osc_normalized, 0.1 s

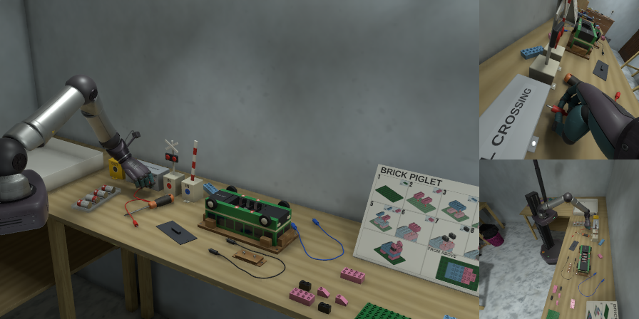R 543 367 26, 26 16 -95, 45 -89 -3, 1, tips 17 35 106, 19 57 108, 6 45 62, -11 44 55, -22 42 50. Base. Camera 80 -1593 943, 37 85 -37, 92 -40 0

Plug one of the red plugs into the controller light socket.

[-0.024, -0.005, 0.005, 0.029, -0.038, 0.034, 1.00, -0.006, -0.022, 0.019, -0.005, 0.019, 0.019, 0.000, 0.000, 0.000, 0.000, 0.000, 0.000, 0.000, 0.000, 0.000, 0.000, 0.000, 0.000]
